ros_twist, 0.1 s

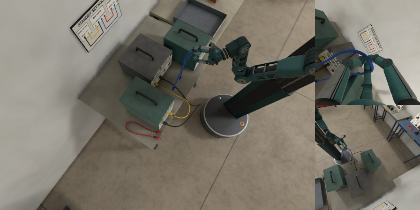R 440 -416 1353, 57 -80 -17, -66 -57 49, 0, tips 0 -6 153, 6 3 152, -5 3 151. Base. Camera 880 -76 2102, -14 -25 -96, -83 56 -3

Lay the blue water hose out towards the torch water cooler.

twist: {linear: {x: -0.077, y: -0.193, z: -0.007}, angular: {x: 0.09, y: 0.07, z: -0.21}}
gripper: {position: 0.042}
thumb: {thumb_x: 0.000, thumb_y: 0.000, thumb_z: 0.000}
index: {index_x: 0.000, index_y: 0.000, index_z: 0.000}
middle: {middle_x: 0.000, middle_y: 0.000, middle_z: 0.000}
cmd_vel: {linear: {x: 0.000, y: 0.000}, angular: {z: 0.00}}
